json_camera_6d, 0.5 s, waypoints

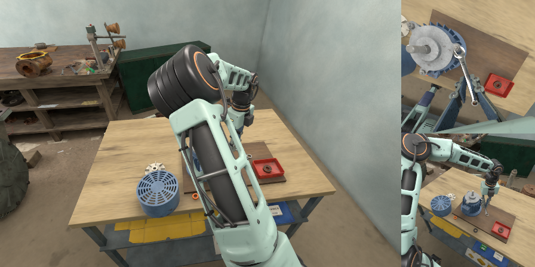R 141 48 766, 0 77 64, 70 -45 55, 12. Base. Head -7 40. Camera 710, 0 -76 -65
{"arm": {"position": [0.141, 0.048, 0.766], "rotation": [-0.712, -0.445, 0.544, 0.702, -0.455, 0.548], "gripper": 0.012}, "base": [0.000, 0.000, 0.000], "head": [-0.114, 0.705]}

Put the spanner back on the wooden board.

{"arm": {"position": [0.152, 0.020, 0.750], "rotation": [-0.880, -0.298, 0.369, 0.474, -0.568, 0.673], "gripper": 0.000}, "base": [0.000, 0.000, 0.000], "head": [-0.113, 0.704]}
